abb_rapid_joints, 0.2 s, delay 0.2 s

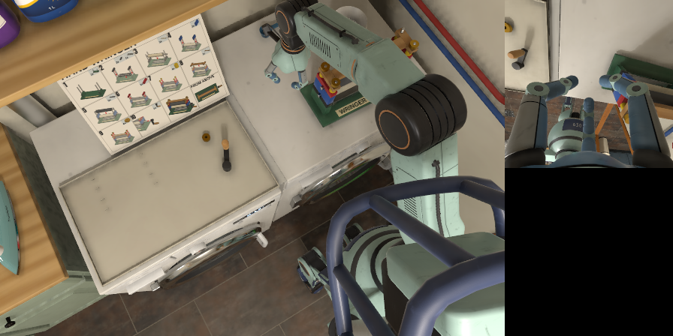R joints 0 25 84 0 64 108, 535 -3 211, 0 0 -100, -32 -95 0, 38, tips 0 -27 147, 24 13 147, -23 14 147. Torso joints 287. Base. Camera 125 349 1125, 25 -15 -96, -51 -86 0
MoveAbsJ [0.3,24.8,84.2,0.0,63.8,108.1], vmax, fine, tool0;
g_MoveTo 38.2;
Set_thumb [0.0,-27.0,146.8];
Set_index [23.8,13.0,147.0];
Set_middle [-23.4,13.7,146.5];
Set_torso [286.5];
Set_base [0.0,0.0,0.0];

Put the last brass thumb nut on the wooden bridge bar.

MoveAbsJ [-9.0,30.6,82.7,-1.0,59.4,93.1], vmax, fine, tool0;
g_MoveTo 37.9;
Set_index [24.3,13.4,146.4];
Set_middle [-23.1,13.9,146.6];
Set_base [0.1,0.0,0.0];
